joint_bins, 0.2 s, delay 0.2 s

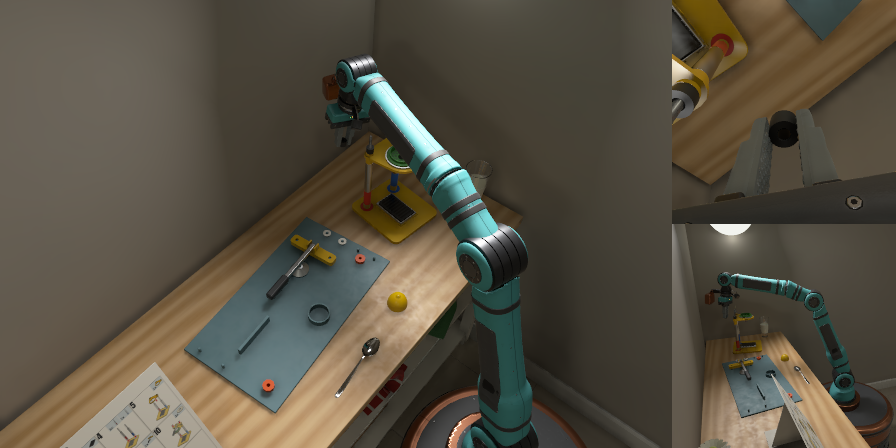R joints -2 17 63 7 94 9, 833 57 286, 9 12 -99, 10 99 13, 20. Base. Camera -181 640 1347, 56 -31 -77, -49 -87 0

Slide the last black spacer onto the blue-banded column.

139 135 111 121 145 127 20 128 128 128
